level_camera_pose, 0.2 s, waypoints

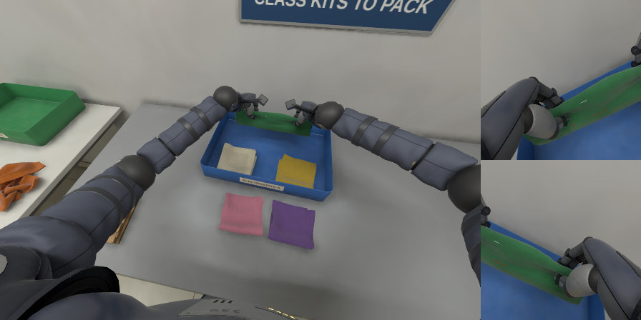R 210 491 558, -18 95 26, 24 -21 95, 0, tips 15 46 122, 21 58 125, 4 56 124, -13 52 120, -27 55 109. L 52 491 598, 28 95 13, -24 20 -95, 0, tips 16 -43 122, 21 -60 125, 4 -56 124, -13 -57 120, -28 -56 109. Base. Head 10 52. Camera 640, 0 79 61, 100 0 0
R553623390482595526524479595000t500500500i500500500m500500500r500500500l500500500 L513623399528595513476520405000t500500500i500500500m500500500r500500500l500500500 B500500500 E500500

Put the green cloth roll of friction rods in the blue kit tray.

R553625392481595523524482595000t502517492i499487495m500496498r500499500 L513625402528595512476519405000t502482492i499513495m500504498r500499500
